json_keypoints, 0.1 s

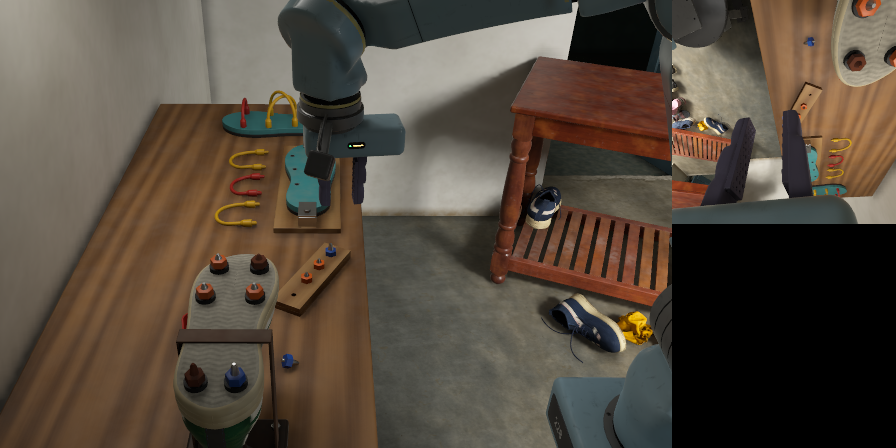R 496 -85 288, 0 0 -100, 99 12 0, 25. Camera 491 570 681, 0 -83 -55, -100 0 1
{"arm": {"points": [496.4, -84.6, 408.4, 473.9, -87.6, 288.4, 518.8, -82.2, 288.4]}}

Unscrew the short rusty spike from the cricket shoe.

{"arm": {"points": [513.4, -87.4, 399.4, 492.3, -82.1, 279.2, 536.1, -93.5, 279.6]}}
